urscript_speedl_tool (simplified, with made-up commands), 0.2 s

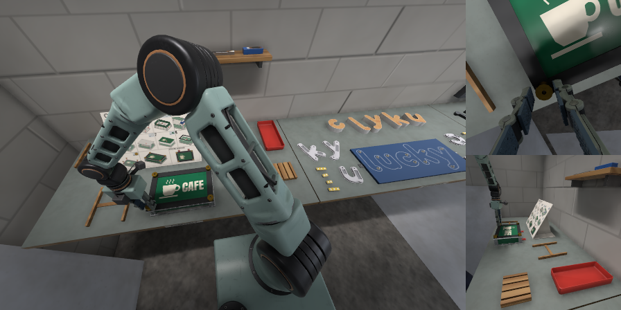R -343 603 239, 0 100 0, 100 0 -2, 33. Base. Head -8 50. Camera 690, 0 77 64, 100 0 0

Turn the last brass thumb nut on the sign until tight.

speedl(in_tool([0.000, 0.000, 0.000, -0.02, 0.03, -2.06]), a=5)
rq_move(194)
set_base([0.000, 0.000, 0.00])
set_head([0.00, 0.00])
